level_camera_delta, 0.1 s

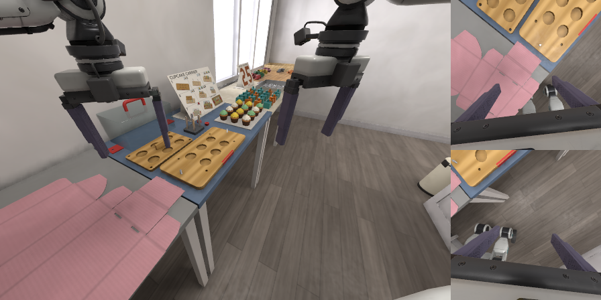R 197 191 322, 0 100 0, 96 0 29, 128. L -214 209 297, 0 100 0, 96 0 29, 128. Base. Camera 440, 0 60 80, 100 0 0

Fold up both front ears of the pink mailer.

R499500501 L499500500500500500500 B500500558
